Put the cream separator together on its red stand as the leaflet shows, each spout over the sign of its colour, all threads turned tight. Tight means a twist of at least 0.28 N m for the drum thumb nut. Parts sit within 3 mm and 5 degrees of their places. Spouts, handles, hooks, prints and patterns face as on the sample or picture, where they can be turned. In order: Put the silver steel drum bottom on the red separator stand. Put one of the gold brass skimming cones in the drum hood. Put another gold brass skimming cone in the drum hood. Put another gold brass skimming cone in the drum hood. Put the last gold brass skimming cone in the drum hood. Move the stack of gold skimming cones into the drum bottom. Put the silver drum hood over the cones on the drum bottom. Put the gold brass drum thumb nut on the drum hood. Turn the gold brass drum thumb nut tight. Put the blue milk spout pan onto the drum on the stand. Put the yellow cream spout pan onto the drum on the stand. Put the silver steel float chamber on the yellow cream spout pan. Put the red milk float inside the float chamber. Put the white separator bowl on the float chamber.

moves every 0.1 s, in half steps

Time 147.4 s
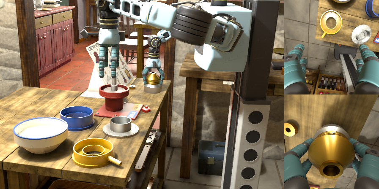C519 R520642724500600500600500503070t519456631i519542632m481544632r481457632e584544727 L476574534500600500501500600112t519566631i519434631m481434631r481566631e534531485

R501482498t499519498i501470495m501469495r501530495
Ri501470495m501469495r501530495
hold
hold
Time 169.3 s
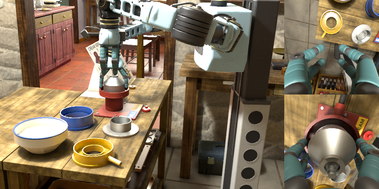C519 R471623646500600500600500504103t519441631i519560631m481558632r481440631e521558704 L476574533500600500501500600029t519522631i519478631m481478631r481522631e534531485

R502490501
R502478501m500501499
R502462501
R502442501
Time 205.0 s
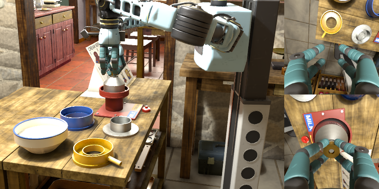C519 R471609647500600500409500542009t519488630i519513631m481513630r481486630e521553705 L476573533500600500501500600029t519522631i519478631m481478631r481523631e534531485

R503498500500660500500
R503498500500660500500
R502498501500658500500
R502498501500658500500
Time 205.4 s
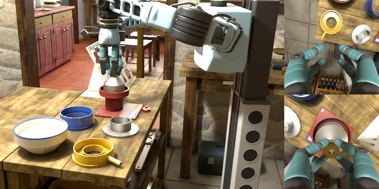C519 R471609647500600500475500597009t519488630i519513630m481513630r481486630e521553705 L476573533500600500501500600029t519522631i519478631m481478631r481523631e534531485

R503498500499660502500
R503498500500660503500
R503498500502660501500
R503498500500658500500e498498499
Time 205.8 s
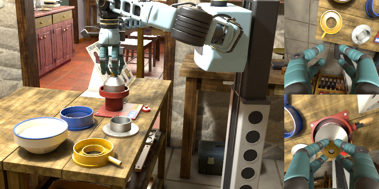C519 R471609647500600500558500581009t519488630i519513630m481513630r481486630e521554705 L476573533500600500501500600029t519522631i519478631m481478631r481523631e534531485

R502498501500658500500
R502498501500660500500
R502498501500660500500
R502498501500660500500
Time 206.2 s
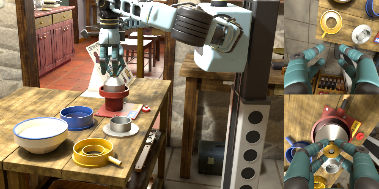C519 R471609647500600500600500507009t519488630i519513630m481513630r481486630e521555705 L476573533500600500501500600029t519522631i519478631m481478631r481523631e534531485

R502498501500660500500
R502498501500660500500
R502498501500660500500
R502498501500658500500
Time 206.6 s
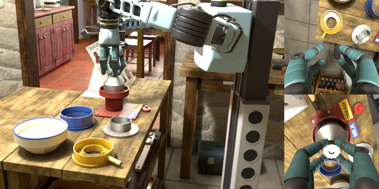C519 R472609647500600500569500428009t519488630i519513630m481513630r481486630e521556705 L476573533500600500501500600029t519522631i519478631m481478631r481523631e534531485

R502498501500658500500
R502498501500658500500
R502498501500652500500e498504496
R502498501500612500500
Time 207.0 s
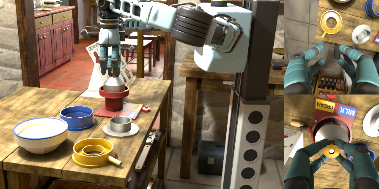C519 R471609647500600500490500401009t519488630i519513630m481513630r481486630e521558705 L476573533500600500501500600029t519522631i519478631m481478631r481523631e534531485

hold
R502498501500526500500
hold
Rt499508497i501485494m501487494r501514494
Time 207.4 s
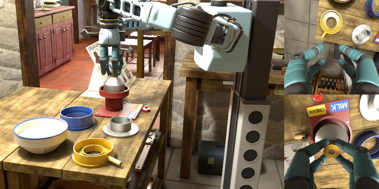C519 R471609646500600500463500407009t519488630i519513630m481513630r481486630e521557705 L476573533500600500501500600029t519522631i519478631m481478631r481523631e534531485

Ri501485494m501487494r501514494
Ri501485494m501486494r501515494
R502498501500498500500t500504498i500492497m500493497r500508497
R502498501500496500500t500501500i500499500m500499500r500500499
R502498501500468500500t500498500i500502500m500502500r500498500
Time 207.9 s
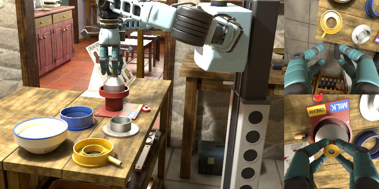C519 R471609647500600500464500407012t519486630i519515631m481514631r481485631e521557705 L476573533500600500501500600029t519522631i519478631m481478631r481523631e534531485

R502498501500422500500t500496500i500504500m500504500r500496500
R502498501500378500500t500493500i500507499m500507500r500494500
R502498501500352500500t499492500i500507499m500508500r500493500
R503500500500342500500t499493500r500496500
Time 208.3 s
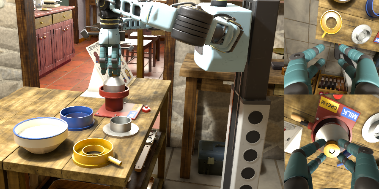C519 R471609647500600500516500401025t519480630i519521631m481520631r481479631e521557705 L476573533500600500501500600029t519522631i519478631m481478631r481523631e534531485

R503500500500338500500t499497500i500502500m500503500
R503498500500338500500e499488502
R504498501500338500500m500499500
R503498502500338500500
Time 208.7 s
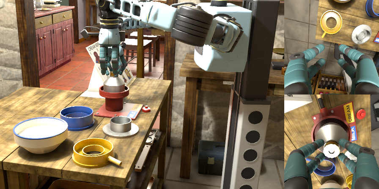C519 R472609647500600500592500460030t518477630i519523631m481523631r481478631e521555705 L476573533500600500501500600029t519522631i519478631m481478631r481523631e534531485

R502500501500338500500
R502498501500338500500
R502498501500338500500
R503498500500338500500
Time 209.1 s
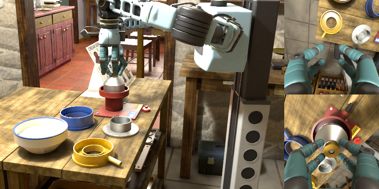C519 R471609647500600500589500546030t518477630i519523631m481522631r481478631e521555705 L476573533500600500501500600029t519522631i519478631m481478631r481523631e534531485

R503500500500336500500
R503500500500336500500
R502500501500338500500e497490498
R502498501500338500500
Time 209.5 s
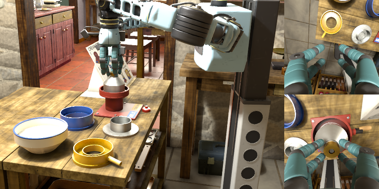C519 R471609647500600501519499598030t518477630i519523631m481522631r481478631e521554705 L476573533500600500501500600029t519522631i519478631m481478631r481523631e534531485

R502498501500338500500
R502498501498338499500
R502498501498338499500
R502500501500338500500
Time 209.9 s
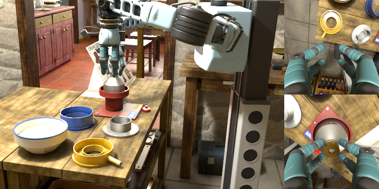C519 R471608647500600500435500576030t518477630i519523631m481522631r481478631e521553705 L476573533500600500501500600029t519522631i519478631m481478631r481523631e534531485

R502500501500338500500
R503500500500336500500
R503498500500336500500
R503498500500338500500
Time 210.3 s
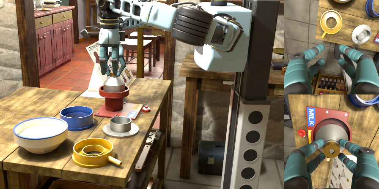C519 R471609646500600500400500497030t518477630i519523631m481522631r481478631e521552705 L476573533500600500501500600029t519522631i519478631m481478631r481523631e534531485

R502498501500338500500e497492498
R502500501500364500500
R502500501500412500500
hold
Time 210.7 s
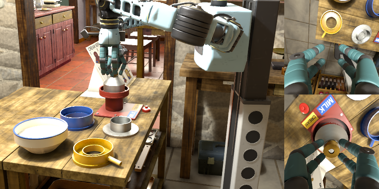C519 R471609647500600500425500434030t518477630i519523631m481522631r481478631e521551706 L476573533500600500501500600029t519522631i519478631m481478631r481523631e534531485

hold
R502498501500496500500
hold
hold
R503498500500502500500t500504500i500496500m500496500r500504500
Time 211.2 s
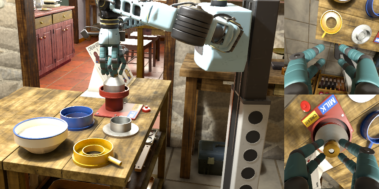C519 R471609647500600500427500431030t518477630i519523631m481522631r481478631e521551706 L476573533500600500501500600029t519522631i519478631m481478631r481523631e534531485

R503500500500504500500
R503500500500508500500i500496500m500496500r500504500
R502500501500510500500t500503500i500496500m500496500r500504500
R502498501500518500500t500503500i500496500m500496500r500504500
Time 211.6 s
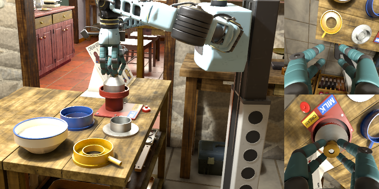C519 R471609646500600500425500434021t518481630i519519631m481518631r481482631e521551705 L476573533500600500501500600029t519522631i519478631m481478631r481523631e534531485

R502498501500532500500t500503500i500496500m500496500r500504500
R502500501500570500500t500503500i500496500m500496500r500504500
R503500500500606500500t500499500i500500501m500499500r500501500
R503500500500636500500t500504498i500493497m500492497r500508497
